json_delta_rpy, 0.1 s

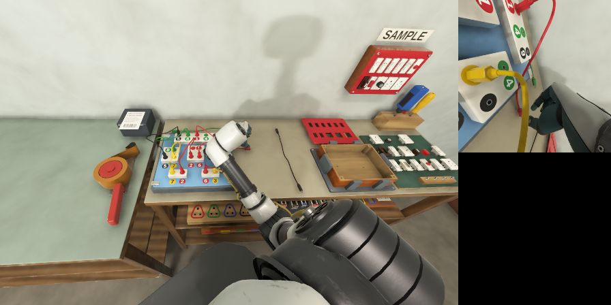R 427 -435 51, -22 -55 -80, 93 -37 0, 4, tips 15 33 124, 15 61 126, 7 43 74, -10 40 66, -21 39 60. Base. Head -38 46. Camera 95 -53 578, 48 -42 -77, -61 -79 5

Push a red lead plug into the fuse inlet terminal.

{"arm": {"position": {"x": 1.3, "y": 1.0, "z": -9.5}, "rotation": {"roll": 0.8, "pitch": -0.2, "yaw": -0.5}}}
